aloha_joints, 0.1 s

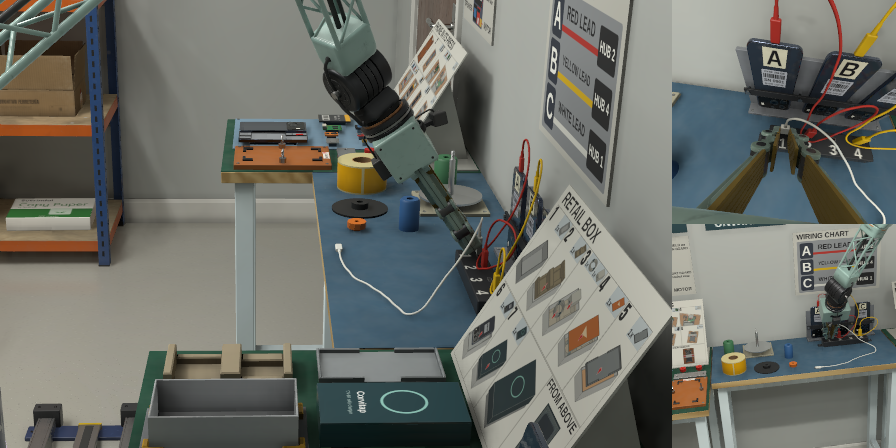R joints -46 55 95 100 -26 -61, 808 588 63, 58 -2 -82, -2 -100 1, 16. Torso joints 156. Camera 446 -1164 738, 7 93 -35, 100 -7 2
[-0.795, 0.957, 1.656, 1.746, -0.447, -1.059, 0.09, 0.156]

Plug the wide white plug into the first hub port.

[-0.793, 0.969, 1.650, 1.750, -0.440, -1.064, 0.00, 0.156]
